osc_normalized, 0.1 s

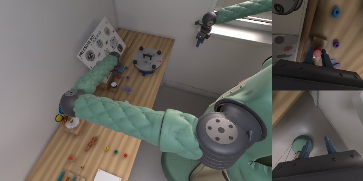R 587 -445 177, 0 1 -100, 13 -99 -1, 45. L 819 171 47, 0 0 -100, -78 -63 0, 26. Base. Camera 126 475 1073, 42 -28 -86, -61 -79 -4

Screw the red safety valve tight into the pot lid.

[0.000, 0.000, 0.000, 0.000, 0.000, 0.000, 0.18, 0.000, 0.000, 0.051, 0.000, 0.000, 0.000, 0.99, 0.000, 0.000, 0.000]
